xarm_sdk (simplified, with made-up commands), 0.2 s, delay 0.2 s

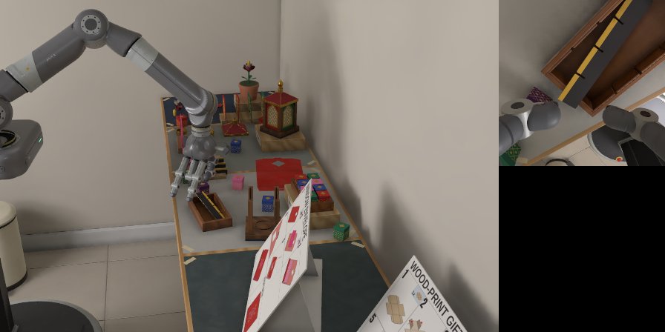R 676 65 85, -2 -2 -100, -48 -88 3, 38, tips 0 -32 158, 30 125 157, 0 30 160, -30 124 157. Base. Camera 775 -1816 1087, 3 89 -45, 100 -3 0
arm.set_servo_cartesian([675.9, 65.0, 84.7, 178.1, 0.6, -28.8])
arm.set_gripper_position(215)
arm.move_thumb(0.0, -32.0, 158.0)
arm.move_index(30.3, 124.5, 156.9)
arm.move_middle(0.0, 29.8, 159.9)
arm.move_ring(-30.3, 124.3, 157.2)
base.move(0.0, 0.0, 0.0)

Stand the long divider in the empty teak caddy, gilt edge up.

arm.set_servo_cartesian([673.0, 70.2, 84.2, 178.4, 0.2, -46.0])
arm.set_gripper_position(213)
arm.move_thumb(0.0, -31.9, 158.0)
arm.move_index(30.3, 125.1, 156.7)
arm.move_middle(0.0, 29.8, 159.6)
arm.move_ring(-30.3, 124.5, 156.8)
